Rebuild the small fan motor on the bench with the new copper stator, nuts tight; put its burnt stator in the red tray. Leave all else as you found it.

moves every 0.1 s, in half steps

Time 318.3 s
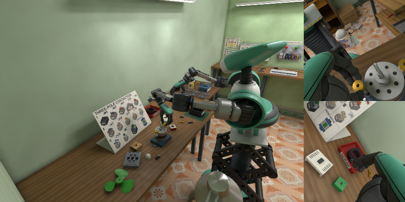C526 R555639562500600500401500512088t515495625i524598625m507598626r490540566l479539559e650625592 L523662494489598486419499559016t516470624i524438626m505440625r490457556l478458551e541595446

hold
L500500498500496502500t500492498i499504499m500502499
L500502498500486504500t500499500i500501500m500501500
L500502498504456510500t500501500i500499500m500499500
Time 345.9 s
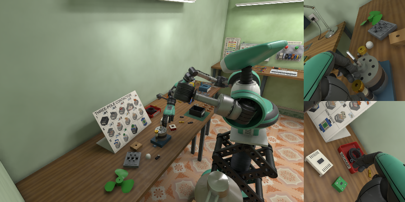C526 R555639562500600500401500512088t515495625i524598625m507598626r490540566l479539559e650625592 L523663494488598485520517596027t515474624i524432626m506433625r490460566l478461559e544584451

L500498500504476504500
hold
hold
Li500502499
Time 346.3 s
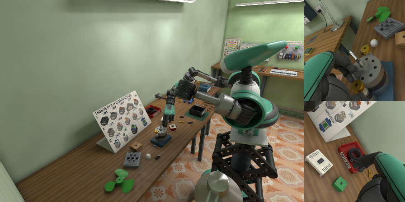C526 R555639562499600500401500512088t515495625i524598625m507598626r490540566l479539559e650625592 L523663494487598485515517598027t515474624i524432626m506433625r490460566l478461559e546582453

Lt500495500i500507499m500504500
L500498500i500506500
Lt500495500m500504500
Lt500501500i499499500m500505500
hold
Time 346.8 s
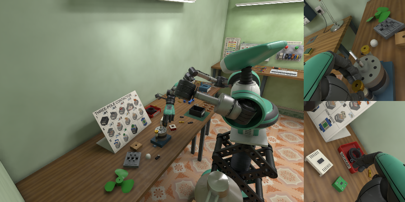C526 R555639562500600500401500512088t515495625i524598625m507598626r490540566l479539559e650625592 L522662494488598485515517597020t515472625i524437626m506437625r490460566l478461559e546582453

Lt501494498i499504499m500501499
Lt501487497i499507499m500502498r500500497l501500498
Lt501489498i500506499
Lt501489498m500503499r500500497l501500497
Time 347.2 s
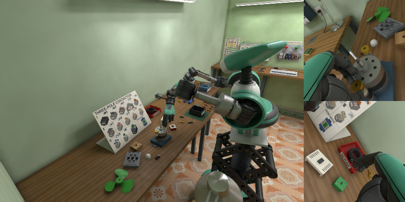C526 R555639562500600500401500512088t515495625i524598625m507598626r490540566l479539559e650625592 L522662494488598485515517597018t515470624i524438626m506437625r490460564l479461558e546582453

L502500500i499506498r500500497
L500500500496524496500t501489497m500504498r500500497l501500498
L500500498492560490500r500500497l500500498e504474488
L500500498490586486500i499507498r500500497l500500498
